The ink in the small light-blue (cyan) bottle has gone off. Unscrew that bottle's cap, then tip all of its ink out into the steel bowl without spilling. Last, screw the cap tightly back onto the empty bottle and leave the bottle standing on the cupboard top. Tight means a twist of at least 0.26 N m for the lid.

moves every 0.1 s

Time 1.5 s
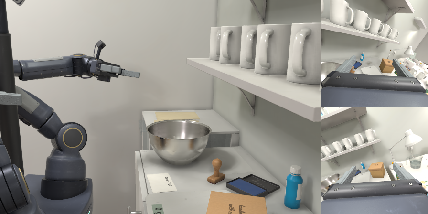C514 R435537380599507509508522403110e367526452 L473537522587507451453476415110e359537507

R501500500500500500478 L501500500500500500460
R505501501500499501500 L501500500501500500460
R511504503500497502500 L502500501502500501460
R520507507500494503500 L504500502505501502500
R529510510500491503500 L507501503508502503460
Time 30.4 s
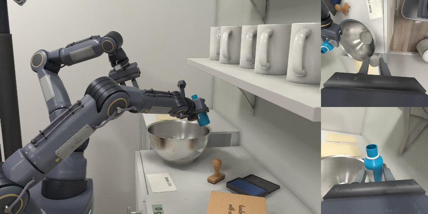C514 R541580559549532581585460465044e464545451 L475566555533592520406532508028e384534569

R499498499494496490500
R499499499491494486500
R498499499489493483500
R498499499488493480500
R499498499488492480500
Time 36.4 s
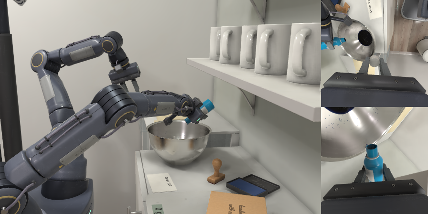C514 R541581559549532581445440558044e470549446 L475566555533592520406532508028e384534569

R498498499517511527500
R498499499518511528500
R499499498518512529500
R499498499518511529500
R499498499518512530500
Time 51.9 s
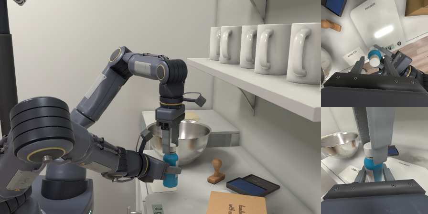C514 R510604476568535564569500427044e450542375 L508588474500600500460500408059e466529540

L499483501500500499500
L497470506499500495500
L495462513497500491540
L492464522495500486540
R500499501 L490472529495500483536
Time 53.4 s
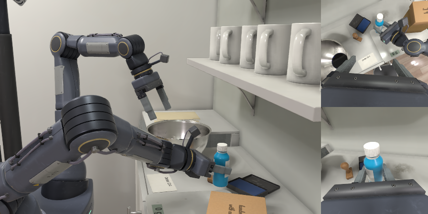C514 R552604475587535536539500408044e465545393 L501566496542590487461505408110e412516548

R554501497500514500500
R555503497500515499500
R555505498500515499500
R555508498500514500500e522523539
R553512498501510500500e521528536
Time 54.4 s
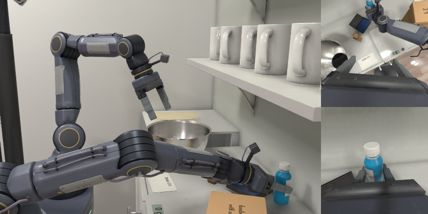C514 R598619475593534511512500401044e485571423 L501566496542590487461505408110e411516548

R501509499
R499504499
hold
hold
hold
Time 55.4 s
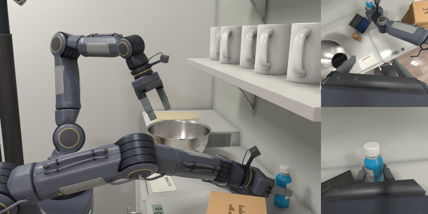C514 R598621475594534511511500401044e485573424 L500567496542590487461505408110e412516548

hold
R499500499500500501517 L499499500
hold
hold
hold
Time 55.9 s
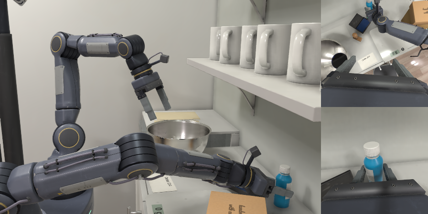C514 R598621475593535511512500401058e485573424 L500567496542590487461505408110e412516548

hold
hold
R498498500500500499531
R494497499
R488495498
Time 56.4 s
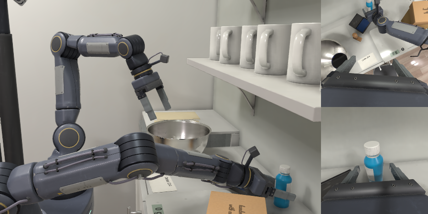C514 R597621475593534511512500401092e485573423 L501566496542590487461505408110e412516548

R477489497
R464483496
R456478494
R453474494
R457472495
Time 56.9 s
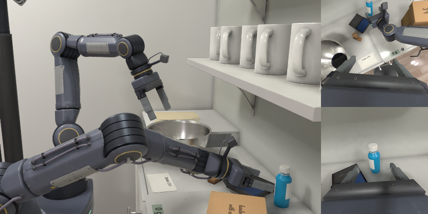C514 R578611472594534511512500401092e479559413 L500566495542590487461505408110e412516548

R463472496
R472477496
R482483497
R490491499
hold
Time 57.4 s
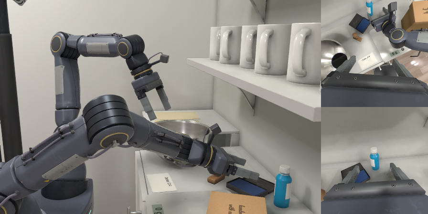C514 R568603471593534511512500401092e472548408 L500566496542590487461505408110e412516548

hold
hold
R499499499
hold
R499498499
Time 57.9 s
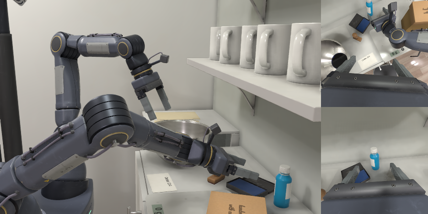C514 R568603471593534511511500401092e472548408 L500566496542590487461505408110e412516548

R499498499
hold
hold
R499499499
hold
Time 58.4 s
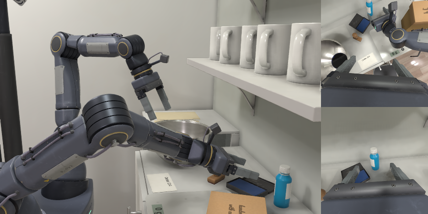C514 R568602471593534511511500401092e472548408 L500566496542590487461505408110e412516548

hold
hold
hold
hold
hold
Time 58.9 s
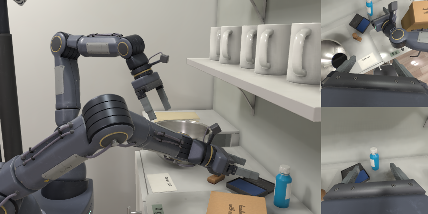C514 R568602471593534511511500401092e472547408 L500566496542590487461505408110e412516548

hold
hold
hold
hold
hold
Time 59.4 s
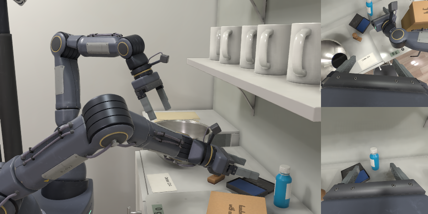C514 R568602471593534511511500401092e472547408 L500566496542590487461505408110e412516548

done
